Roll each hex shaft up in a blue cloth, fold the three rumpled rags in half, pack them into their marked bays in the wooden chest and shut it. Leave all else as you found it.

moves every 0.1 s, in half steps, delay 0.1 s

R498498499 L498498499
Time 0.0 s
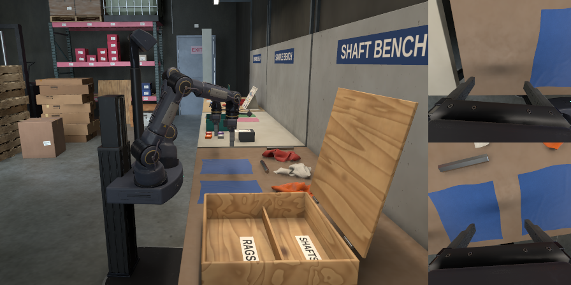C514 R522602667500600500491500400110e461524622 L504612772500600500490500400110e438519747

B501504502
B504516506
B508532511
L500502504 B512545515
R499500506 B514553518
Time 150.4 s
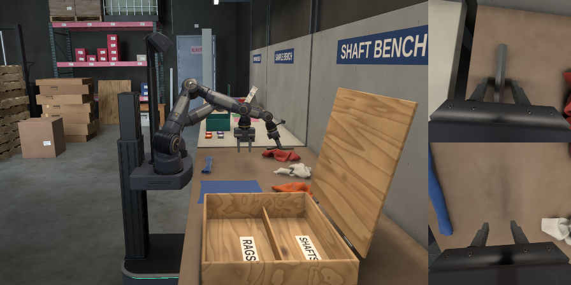C514 R540619688500600500600500500048e468535708 L611642791541591500501499400051e512566786

hold
hold
L498498499500500500460
L498498499500500500460
L498498499500500500460
hold
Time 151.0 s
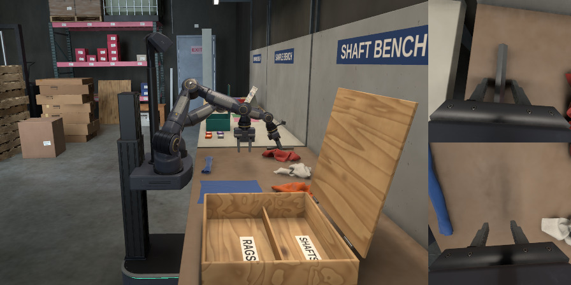C514 R540619688500600500600500500048e468535708 L611643791541591500501499400042e512566786

L497496496500500500460
L497496496500500500473
hold
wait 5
R500498496 L496476498
R501498494 L494454499
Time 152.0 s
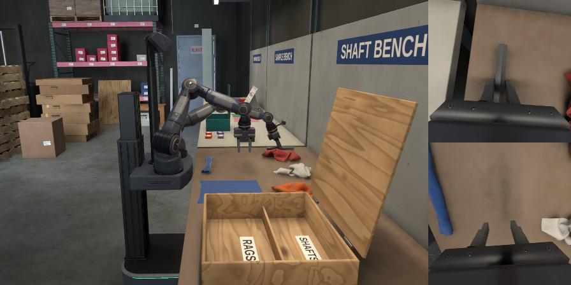C514 R540619688500600500600500500048e468535707 L610642791540592500501499400023e511565786

R502498492 L492440498501502498500
R503498490 L487442495501504498500
R505500487 L477446488501516498500
R508500484 L466448478500528500500
R510498480 L450452466500536500500
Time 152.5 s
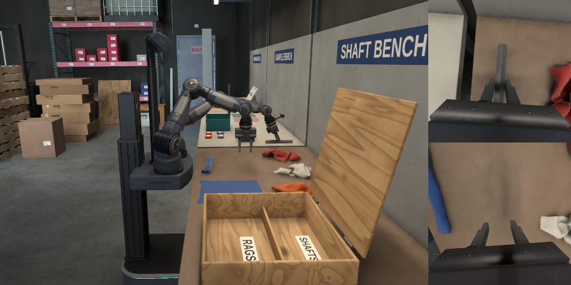C514 R541619685500600500600500500048e470535706 L606629788540591495490499400023e506556788

R513498480 L441454457500536500500
R514500478500502500500 L433458446500536500500
R515500479 L430462439500536500500
R515498479 L435472438500536500500
R514498480 L442480439500536500500
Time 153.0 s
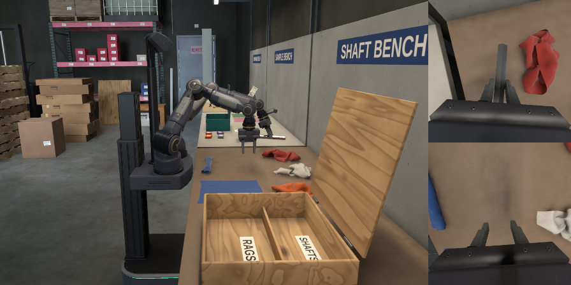C514 R546619680500600500600500499048e475536704 L590620775537591483459500409023e494543792

R514500482 L448490440499536502500
R514500482 L452494440500536500500e486494513
R513500484 L456496437500536500500
R514498485 L457496435500536500500
R514500485 L458496433500536500500
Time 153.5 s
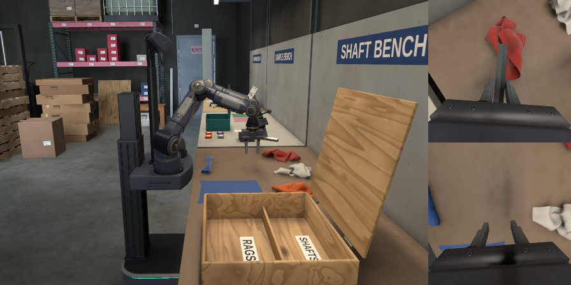C514 R550619676500600500600500499048e479537702 L578619759529591472431500427023e489540795

R514500485 L459498432500536500500
R514500485 L459498427500536500500
R512500486 L460500428500536500500
R514500487 L460502425500536500500
R515502488 L460502424500536500500
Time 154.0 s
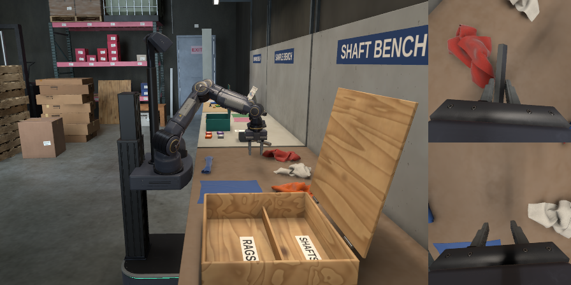C514 R554619673500600500600500500048e483539699 L568620741519591464412500453023e490540793

R515502488 L464504421500536500500
R515500488 L466506417498536499500
R514500487 L469508417500536500500
R514500489 L469508415500536500500
R514502489 L471512411500536500500
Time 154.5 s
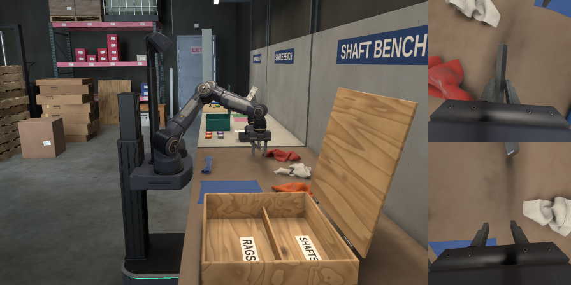C514 R558620670500600500600500499048e487541697 L560623719506592460401499485023e497543787

R513500491 L476512420498532499500
R507500495 L484508447498522499500
L494498481
L498494499500500500500
L497494501
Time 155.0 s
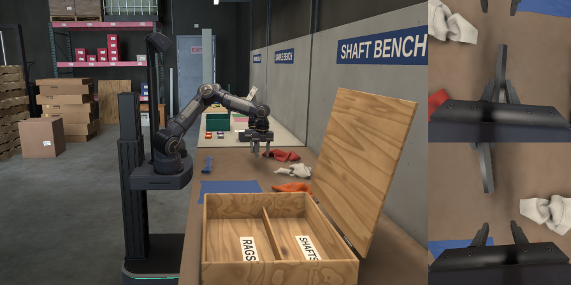C514 R560620669500600500600500499048e489542696 L557625708500591459400500501023e502546781

hold
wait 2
L499496502
L498496504
hold
hold
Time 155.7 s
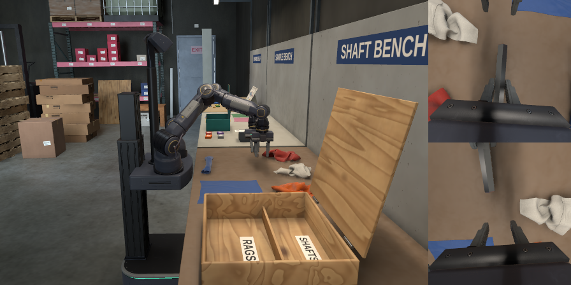C514 R560620669500600500600500499048e489542696 L557625709499591459400499500023e501546782

hold
B500498500
L498496499 B498492500
B495482500
B492472500
R496498494 B490464500
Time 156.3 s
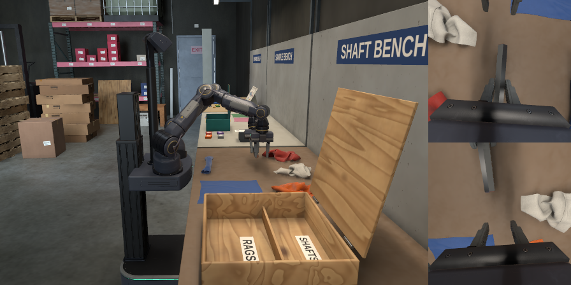C514 R559620663500600500600500499048e487542690 L555625702499591459400499500023e500546775

B488455500
B486449500
B484443500
B482438499
B481434499
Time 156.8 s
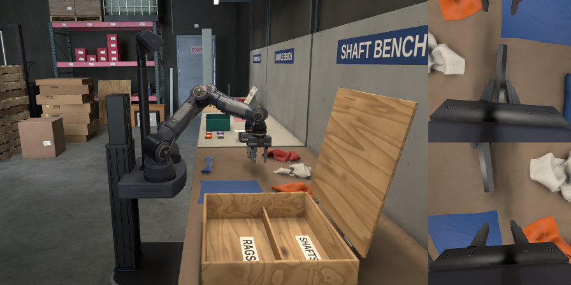C514 R551620635500600500600500499048e480542663 L548625675499591459400499500023e492546748

B481430500
B482431500
B481431500
B481435499
B482436499
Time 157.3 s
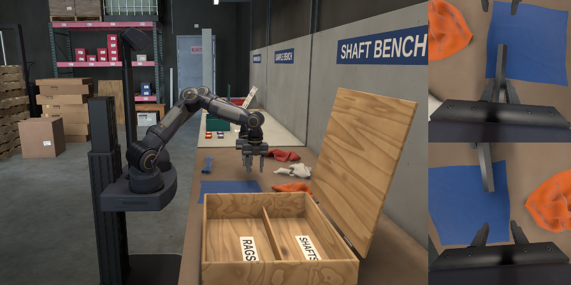C514 R541620599500600500600500499048e470542627 L538625639499591460400499500023e482546712

B484441500
B485445500
B487454500
B490462500
B492470500
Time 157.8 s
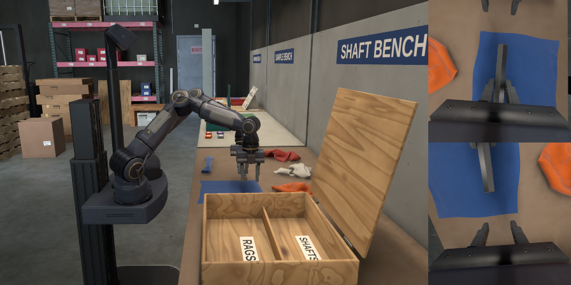C514 R534620572500600500600500499048e463542600 L530625612499592460400500500023e475546686

B494479500
B497489500
hold
hold
hold
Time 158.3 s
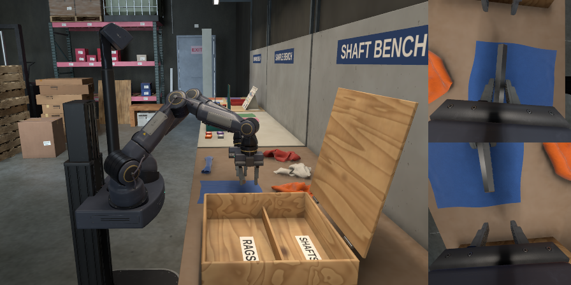C514 R532620567500600500600500499048e461542595 L529625607499591459400499500023e474546680

hold
hold
hold
L497500501
L494516504
L490534506
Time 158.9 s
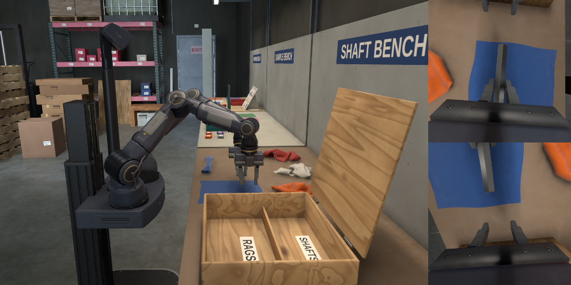C514 R532620567500600500600500499048e461542595 L529626607499591459400500501023e474547680

L489542508
L490542506
L493534505
L494528504
L495524502
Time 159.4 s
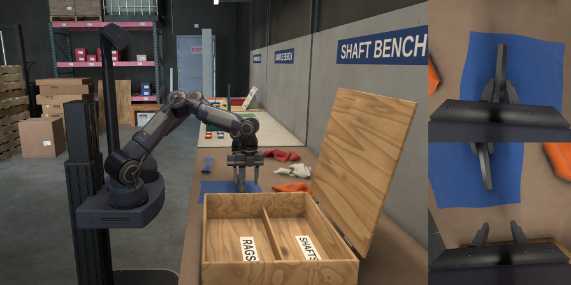C514 R532620567500600500600500499048e461542595 L527637608499591459400500501023e476550681

L496520500
L497510501
hold
L497496501
hold
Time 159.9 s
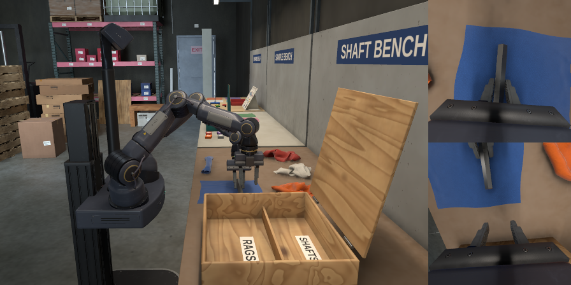C514 R532620567500600500600500499048e461542595 L526641609499591459400499501023e477551681

hold
L498498499
L498502499
L498504499
L497504501
L499504502
L498496499
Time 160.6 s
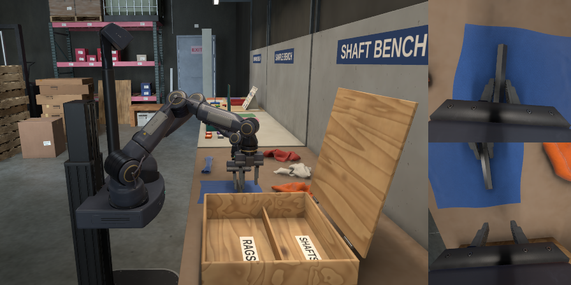C514 R532620567500600500600500499048e461542595 L526642608500591459400500500023e477552681

hold
L498496499
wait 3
L498498499500500500517
hold
L497498501
hold
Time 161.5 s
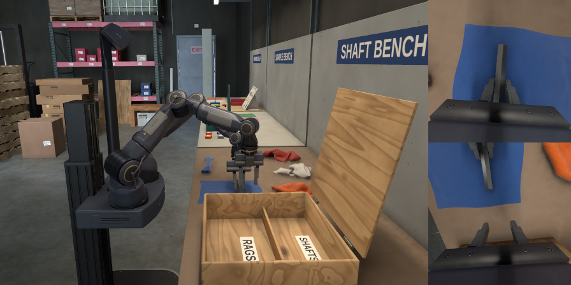C514 R532620567500600500600500499048e461542595 L526642608499591459400499500023e477552681

hold
hold
hold
hold
R504504506500500500482 L499482506
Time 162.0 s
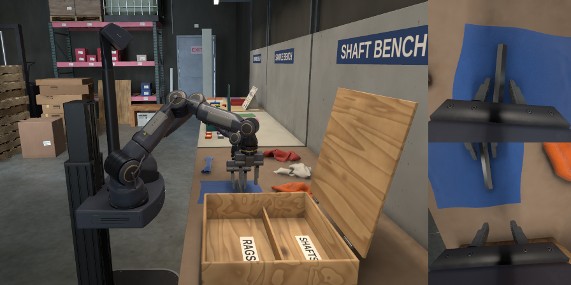C514 R532620567500600500600500499048e461542595 L526642609499591459400499500040e477552681

R508510515 L499464511500500500497
R511514522500498500500 L499460515501498498500
R514516525 L500468518503498499500
R518520531 L509478522512500499500
R519526537 L520484526520500501500
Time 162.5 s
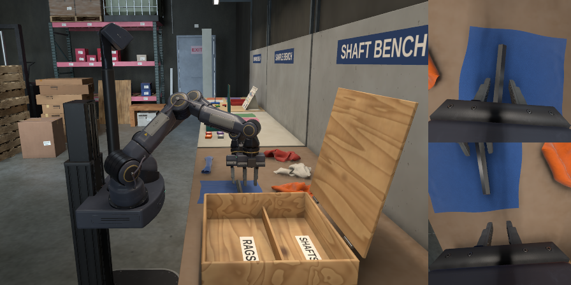C514 R535624572500600500600500500030e464546597 L527635612500592461400500499037e474548683

R521530542 L534490531524500501500
R520532544 L543494535527500500500
R520530544 L545498534527500500500
R520530544 L547504535528500498500
R518532539 L546516537528500498500
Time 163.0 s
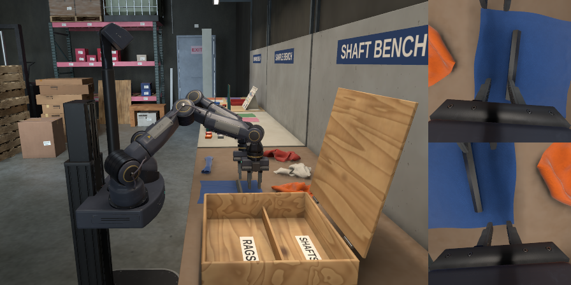C514 R541632583500600500600500500030e468554601 L537633621499598482400499500037e478549673

R517534538 L544526536525500499500
R511530526 L532528525521500499500
R506528514 L517528515514500498500
R501524503 L504526506507500499500
R500522500 L501524503
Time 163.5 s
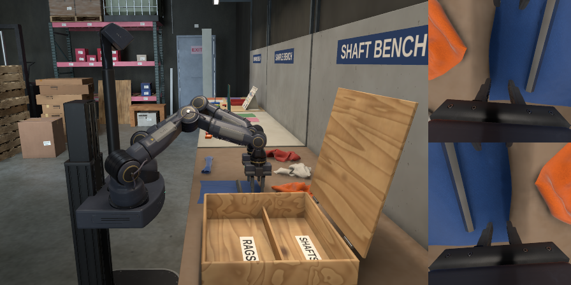C514 R545640590500600500600500500030e470560603 L546640628500600499400500500037e483555666

R498514499 L499514502
L498504499
hold
hold
hold
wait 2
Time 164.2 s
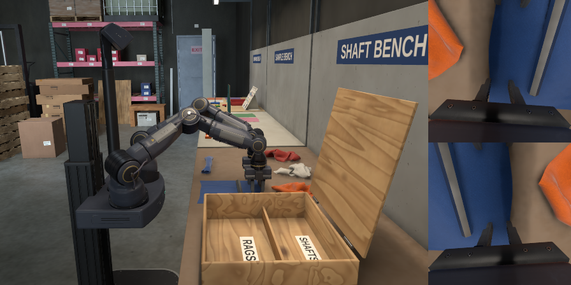C514 R545643590500600500600500500030e471561603 L546643628500600500400500499037e483556666

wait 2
L498498499500500500493
R498502499
R498504499
R498506499
R498506499
R498506499 L498500499
R498506499 L498504499
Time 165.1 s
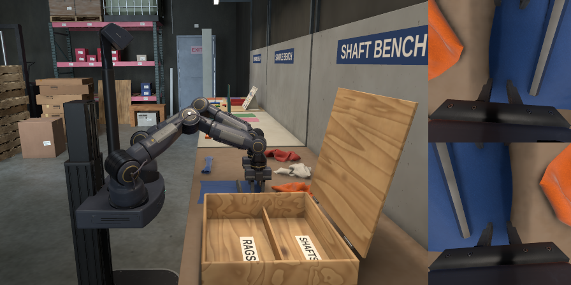C514 R545644590500600500600500500030e471561603 L546643628500600500400500500030e483556666

L498506499
L497506501
L497506501
hold
hold
R498504499 L497506501502500501500
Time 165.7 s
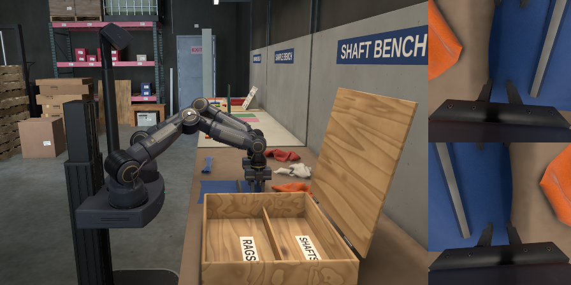C514 R545644590500600500600500500030e471561603 L546644628500600499400500499030e483556666

hold
L497504501
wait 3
R498504499500500500492 L497504501500500500492
hold
hold
L498506499502500501492
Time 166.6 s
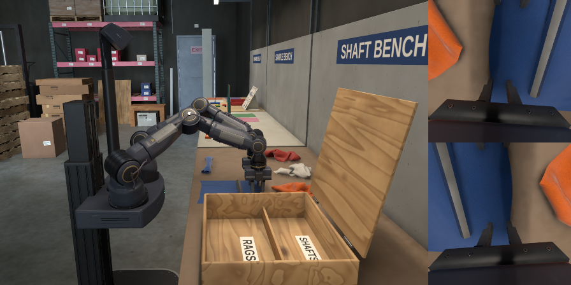C514 R545644590500600500600500500030e471561603 L546644628500600500400500500023e483556666

R498506499
R498504499500500500492 L497504501500500500494
hold
R496506498500500500494 L497506501500500500497
hold
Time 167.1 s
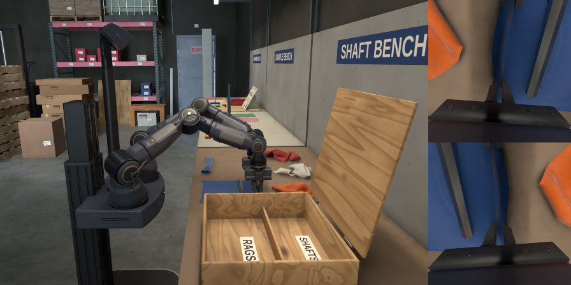C514 R545644591501600500600499500008e471561603 L546644628500600500400500499003e483556666

R496504498499500502497 L497504501502502501497
hold
R499504497500500500497
L497506501
R498506499
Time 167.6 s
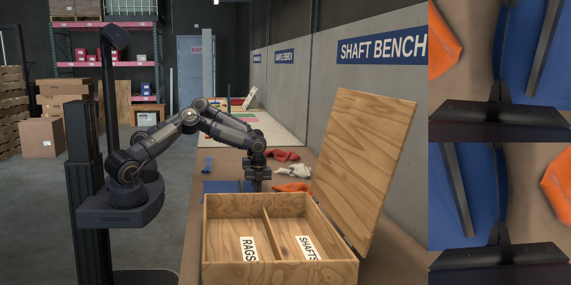C514 R545644591500600500600500500002e471561603 L546644628500600500400500500002e483556666

hold
L497504501
R499504497
hold
L497506501
hold
L497504501
hold
R496506498
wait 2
R496492498501500498500 L495492502499498497500
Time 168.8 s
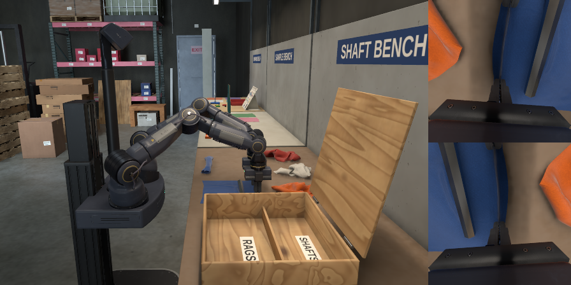C514 R545644591501600500600499500002e471561603 L546644628500600500400500500002e483556666

R493480496500502496500 L492480503498498495500
R490470497499502488500 L488470501499500488500
R486470497498500481500 L487470500500500482500
R483472498498500479500 L482472500500500478500
R481476497500500478500 L481476502500500478500
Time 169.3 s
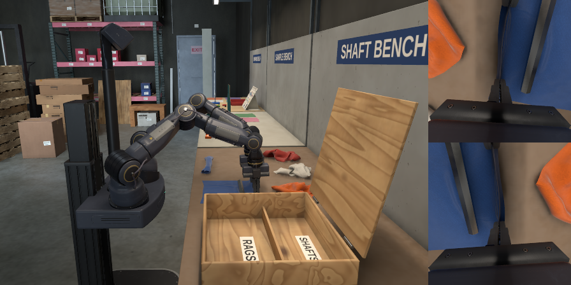C514 R543639590510599500599490500002e463553607 L544639628510599499401510500002e477547669

R481478497500500478500 L481478502500500478500
R481480497498500477500 L480480499500500478500
R480484499498500477500 L479482501502500479500
R478486500500500478500 L477486502503498477500
R476490499500500478500 L478492500501498476500
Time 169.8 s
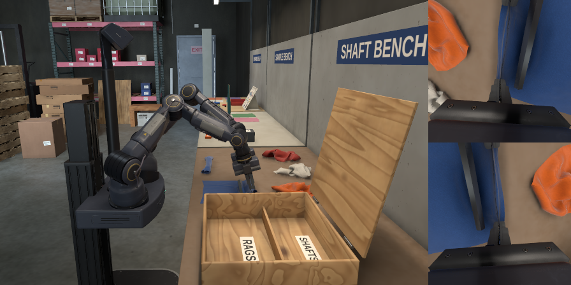C514 R538634590530595500595470500002e450545610 L539634628530596500404530500002e467536670

R474492498498500477500 L476494499501500476500
R474494498498500477500 L475494501500500478500
R474496498500500478500 L473494500500500478500
R473498500500500478500 L472496502500500478500
R474500498500500478500 L473500500502500479500
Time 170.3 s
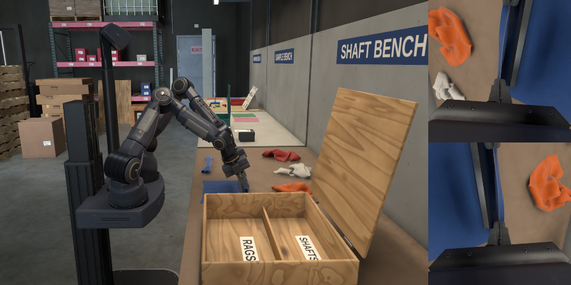C514 R532632590549587500587451500002e440537608 L533633628549587500413549500002e458528664

R474508498500500478500 L475506501502498479500
R473520495498502481500 L475512501502498479500e483490458
R471534490e559456357 L479514501502500483500e496498473
R476528494497502492500e576470334 L483514503500500487500e505502482
R492500498499500484500e564488349 L488514501500498487500e509506487
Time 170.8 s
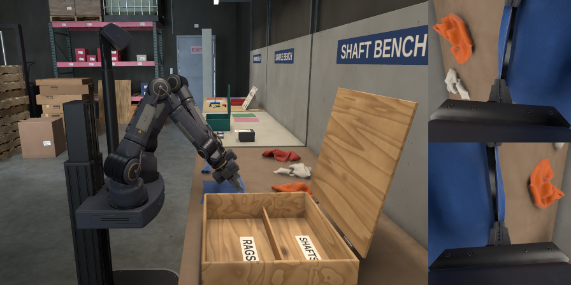C514 R525638590561579499579439500002e448525580 L527635628563578500422563500002e454526656

R496496500501500480500e547506407 L489516503500498487500e519512494
R496506500502500483500 L490518502500500487500e527518500
R496512503501500489500 L495512502500500491500
R498506499
L499500502
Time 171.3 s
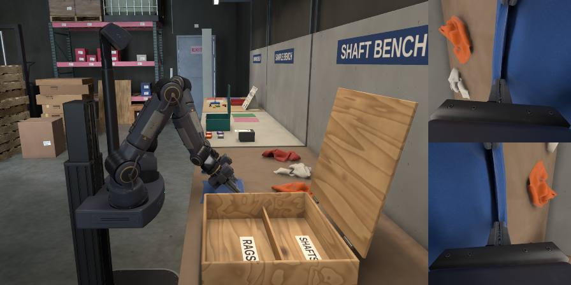C514 R524639591570571500571430500002e456527567 L524639628570571500429570500002e458528655

hold
hold
hold
R498500499500500500512 L499498502501498498512
hold
hold
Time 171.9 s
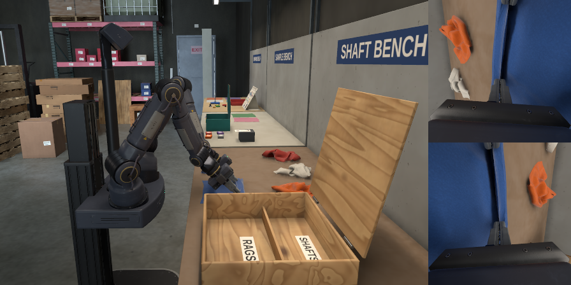C514 R524639590570571500571430500002e456527567 L524639628570571500429570500002e458528655

L498498499500500500500
hold
hold
hold
hold
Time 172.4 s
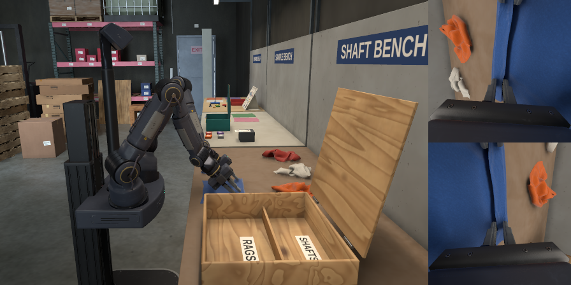C514 R524639590570571500571430500014e456527567 L524639628570571500429570500014e458528655

hold
hold
R496500500 L493502501
R487504500 L484504501
R478506500 L475504501499500502500
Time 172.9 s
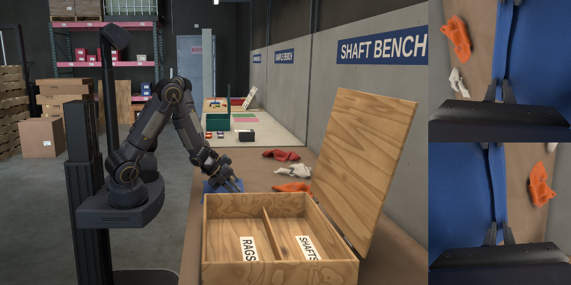C514 R523639590570571500571430500014e456527567 L524639628570571501429570500014e458528655

R470502501500500504500 L470502498500500504500
R470498501501500507500 L469500500499500506500
R473496500500500509500 L473498500500500509500
R480496499498500513500 L481496502501500512500
R487494498500500518500 L488492501501500516500
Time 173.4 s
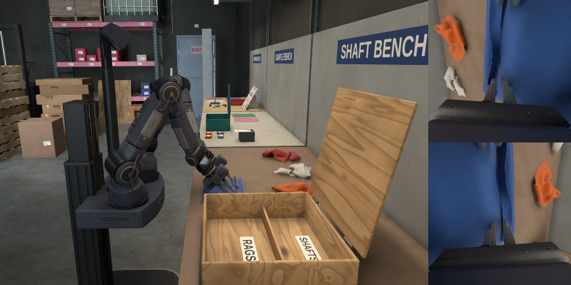C514 R517640590566575500575434500014e452525567 L517640628566575500425566499014e455526656

R491490500501500521500 L491490500501500521500
R496484500501500521500e476488503 L494484499501500521500
R496480503499500520500e490492470 L496480498499500520500
R496476500501500521500e503498441 L496476498498500521500
R493480501500500518500 L494480499499500520500
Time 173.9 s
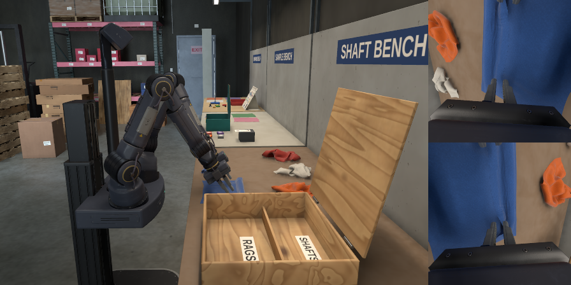C514 R516636590552585499585448500014e447522563 L516636628553585500415553499014e449523658

R495488502501500512500 L494488499e499498520
R496496500
hold
hold
hold
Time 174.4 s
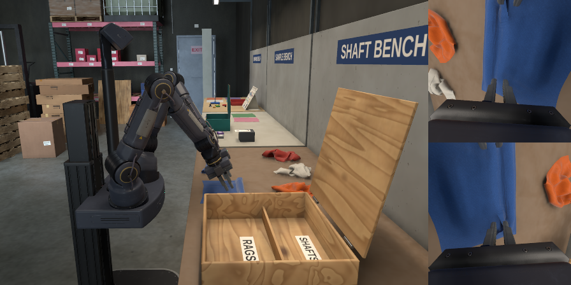C514 R515634590546589500589454500014e448522559 L515634628547588500412547499014e449522661

hold
R497500501
hold
R497500501
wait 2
R513492502500500513534 L512492499502500514534
R523486503499500529500 L522484496501500530500
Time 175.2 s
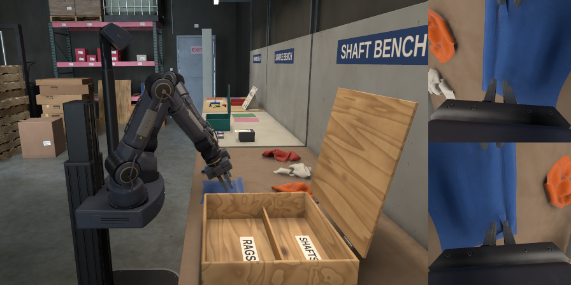C514 R516634591544590500590456500014e449523557 L516634628544590501410544499014e450523662

R529488504499500538500 L528486494499500538500
R527492505501500538500 L525492495499500538500
R527496505501500537500 L527496496499502538500
R529502501502500535500 L530502498500502536500
R531508500501500534500 L531508500500500536500
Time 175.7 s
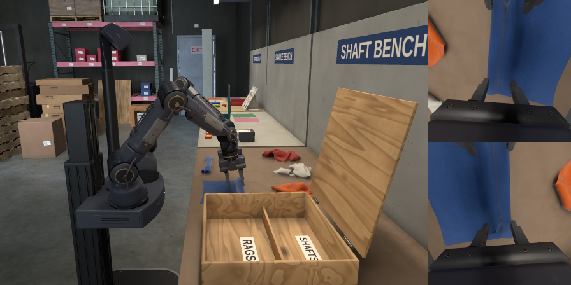C514 R524632591511599500599489499048e464533551 L524632627511599500401511500048e464533668

R531510500500500536500 L531512500500500536500
R522512500500500536500 L524512501498500535500
R513514500501500534500 L514512498499500533500
R505516498501500525500 L504514500500500522500
R498516499500500513500 L498516499500500513500
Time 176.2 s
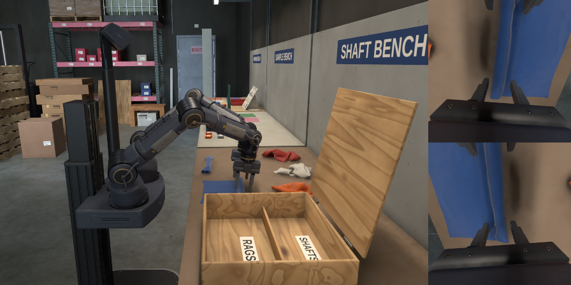C514 R529636591482598500598518500048e477547554 L529636627482598499402482500048e477547665

R494518499499500506500 L495518502501500507500
R493520501499500506500 L494520499501500507500
R494524499501500507500 L494524499501500507500
R494522499502500505500 L493524501499500506500
R493514501501500503500 L493514501
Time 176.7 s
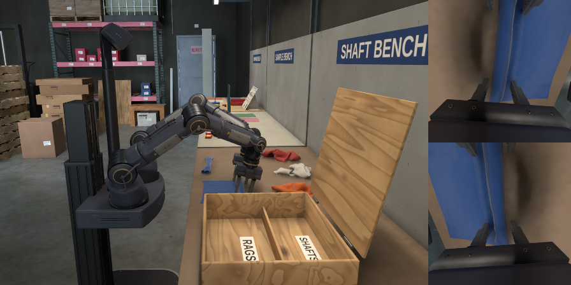C514 R528642591475597500597525500048e481552555 L528642627475597500403475500048e481552664

L496504500500500500500
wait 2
R497500501500500500460
R497500501500500500460
R497500501499500502460
hold
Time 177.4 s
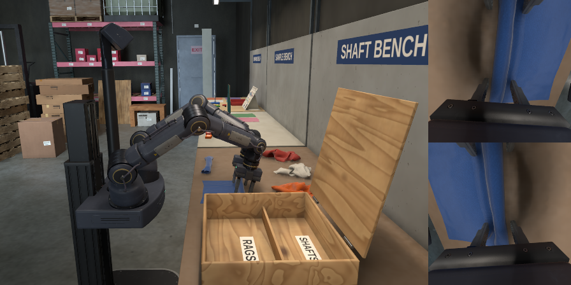C514 R528642591476597500597524499047e481552555 L528642627475597500403475500047e481552664

hold
R498498499501500498468
R498498499
hold
hold
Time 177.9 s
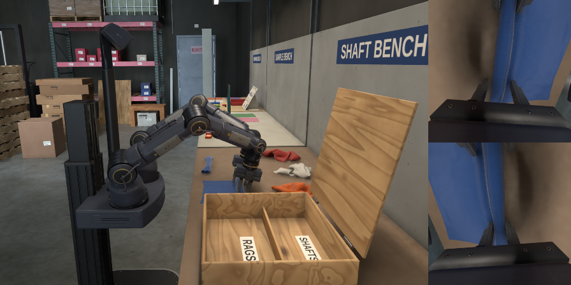C514 R528642591475597500597525500025e481552555 L528642627475597500403475500047e481552664

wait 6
Re497494519
Re493488532
Re493490537
Re492492534 L498500499500500500496
R498496499500500491500
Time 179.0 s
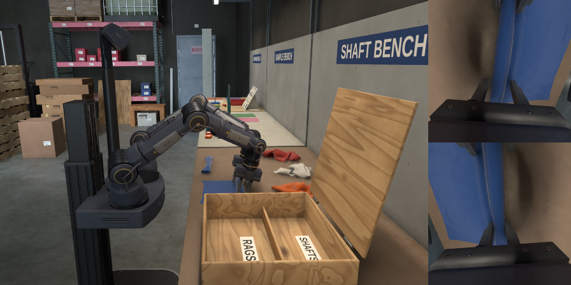C514 R528642591475597500597525499025e479549562 L528642627475597500403475500047e481552664

R498496499498498477500 L496498500
R496496498498500465500e461448502 L494498499
R496494500499500463500 L492498498
R496494500499500463500 L494496499
R496494498498498465500 L494496499
